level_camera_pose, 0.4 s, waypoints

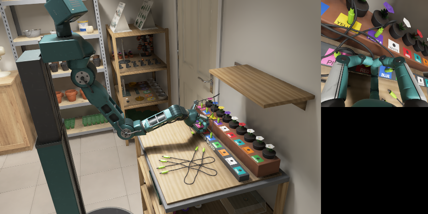R 223 730 1262, 82 57 6, 13 -8 -99, 0, tips 0 -11 137, 1 0 136, -8 5 136. Base. Camera 808, -2 43 90, 100 5 0
R556682565582557506513492401000t500500500i500500500m500500500 B500500500

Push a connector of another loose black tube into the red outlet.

R556682565582557506513492401021t500490501i518510500m490506500
